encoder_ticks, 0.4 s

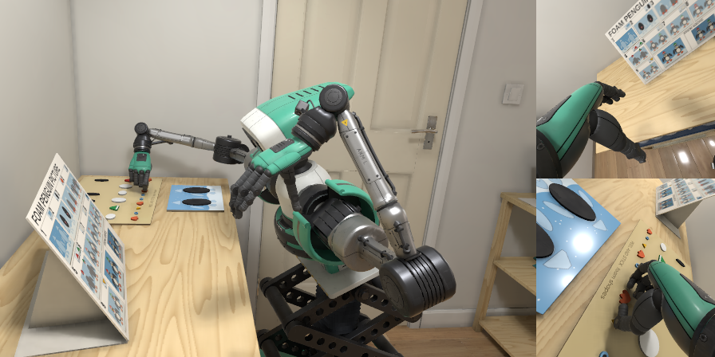R joints 108 77 -76 54 121 -105 -98, 501 -549 11, 0 0 -100, 14 99 0, 17, tips 17 25 106, 17 70 108, 7 43 75, -10 40 66, -22 39 60. L joints 158 90 -66 125 110 -115 40, 339 330 273, 1 0 -100, -100 1 -1, 96, tips 15 12 123, 21 -106 124, 4 -106 125, -13 -107 122, -28 -104 102. Torso joints 67. Base. Camera 594 1049 561, -32 -90 -29, -95 31 7
3280,2926,1181,2667,3423,857,932,17,17,25,106,17,70,108,7,43,75,-10,40,66,-22,39,60,3848,3069,1300,3474,3299,737,2502,96,15,12,123,21,-106,124,4,-106,125,-13,-107,122,-28,-104,102,67,0,0,2048

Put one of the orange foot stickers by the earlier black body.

3267,2927,1179,2667,3427,868,924,16,17,26,106,17,68,108,7,43,75,-10,40,66,-21,39,60,3848,3069,1300,3474,3299,737,2502,96,15,12,123,21,-106,124,4,-106,125,-13,-107,122,-28,-104,102,67,0,0,2048
